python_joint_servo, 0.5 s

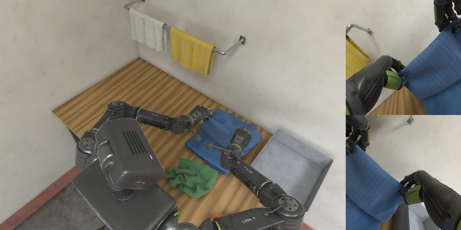R joints 91 37 -112 106 1 -59 99, 613 -104 982, 60 2 -80, 78 20 59, 2, tips 20 44 122, 27 61 126, 3 60 126, -12 55 122, -28 55 109. L joints 65 36 -81 105 -2 -62 76, 613 93 972, 59 0 -81, -80 17 -58, 3, tips 18 -45 121, 24 -64 126, 4 -63 126, -13 -56 122, -28 -58 109. Torso joints 434. Base. Camera -90 -290 1924, 48 43 -76, 66 -75 0
right.servo_j([1.580, 0.640, -1.959, 1.856, 0.015, -1.031, 1.725])
right.gripper.move(0.002)
right.move_thumb(0.020, 0.044, 0.122)
right.move_index(0.027, 0.061, 0.126)
right.move_middle(0.003, 0.060, 0.126)
right.move_ring(-0.012, 0.055, 0.122)
right.move_little(-0.028, 0.055, 0.109)
left.servo_j([1.139, 0.629, -1.415, 1.829, -0.028, -1.082, 1.318])
left.gripper.move(0.003)
left.move_thumb(0.018, -0.045, 0.121)
left.move_index(0.024, -0.064, 0.126)
left.move_middle(0.004, -0.063, 0.126)
left.move_ring(-0.013, -0.056, 0.122)
left.move_little(-0.028, -0.058, 0.109)
torso.move(0.434)
base.move(0.000, 0.000, 0.000)

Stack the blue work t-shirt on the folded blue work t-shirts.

right.servo_j([1.555, 0.651, -1.972, 1.911, 0.111, -1.047, 1.695])
right.gripper.move(0.000)
right.move_thumb(0.020, 0.073, 0.106)
right.move_index(0.020, 0.039, 0.117)
right.move_middle(0.004, 0.047, 0.121)
right.move_ring(-0.012, 0.053, 0.121)
right.move_little(-0.027, 0.055, 0.109)
left.servo_j([1.125, 0.649, -1.448, 1.887, 0.076, -1.133, 1.309])
left.gripper.move(0.000)
left.move_thumb(0.019, -0.069, 0.108)
left.move_index(0.020, -0.042, 0.117)
left.move_middle(0.005, -0.051, 0.120)
torso.move(0.433)
